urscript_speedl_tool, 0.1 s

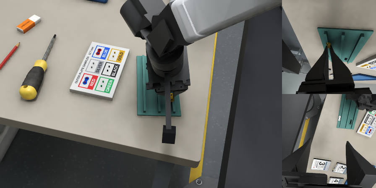R 185 351 566, -15 97 -17, -99 -16 -5, 75. L 96 522 434, 17 84 51, -98 21 -1, 6. Camera 548, 5 77 64, 100 -6 0

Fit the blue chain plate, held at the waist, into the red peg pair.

speedl(in_tool([0.000, 0.000, 0.000, 0.00, 0.00, 0.00]), a=5) # right
rq_move(0) # right
speedl(in_tool([0.000, 0.000, 0.000, 0.00, 0.00, 0.00]), a=5) # left
rq_move(241) # left
